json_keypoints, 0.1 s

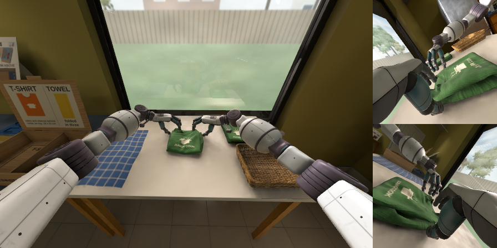R 919 -92 45, 18 44 -88, 33 81 48, 65, tips 21 15 153, 29 101 155, 6 101 155. L 935 89 42, 6 -47 -88, -13 87 -47, 65, tips 21 -15 153, 30 -100 155, 6 -101 155. Base. Head 0 35. Camera 233 0 581, 82 0 -57, 0 -100 0
{"right": {"points": [897.7, -145.1, 150.2, 904.6, -126.4, 24.5, 933.1, -57.3, 65.1], "thumb": [21.3, 15.2, 153.3], "index": [29.5, 100.6, 154.6], "middle": [6.0, 100.9, 154.7]}, "left": {"points": [928.0, 145.3, 147.6, 929.7, 126.2, 21.7, 941.0, 52.2, 61.8], "thumb": [21.4, -15.1, 153.4], "index": [29.8, -100.0, 155.0], "middle": [5.6, -100.7, 154.5]}, "base": [0.0, 0.0, 0.000], "head": [0.000, 0.609]}

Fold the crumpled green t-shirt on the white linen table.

{"right": {"points": [897.7, -144.1, 149.9, 905.6, -123.4, 25.5, 932.0, -59.2, 62.9], "thumb": [21.4, 20.7, 153.3], "index": [29.5, 97.1, 154.6], "middle": [6.0, 97.4, 154.7]}, "left": {"points": [927.9, 145.0, 147.1, 930.0, 124.5, 22.3, 940.6, 54.2, 59.9], "thumb": [21.4, -18.6, 153.4], "index": [29.8, -96.5, 155.0], "middle": [5.6, -97.2, 154.6]}, "base": [0.0, -0.1, 0.000]}
